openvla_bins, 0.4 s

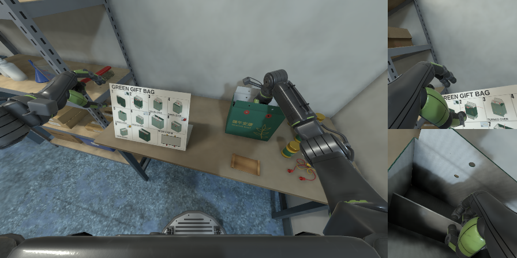R 314 -76 693, -13 85 51, 35 -44 83, 0, tips 17 37 106, 19 50 108, 6 45 63, -10 43 56, -22 42 51. L -293 -114 408, 33 -4 94, 17 99 -2, 58, tips 15 -10 124, 24 -83 126, 6 -83 125, -10 -41 66, -22 -39 59. Base. Head 0 50. Camera 1393, 0 -64 -77

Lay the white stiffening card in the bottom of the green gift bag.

128 149 153 124 127 129 0 128 128 128 128 128 128 128 128 128 128 128 128 128 128 128 128 128 128 128 128 128 154 128 128 128 128 128 128 128 128 128 128 128 128 128 128 128 128 128 128 128 128
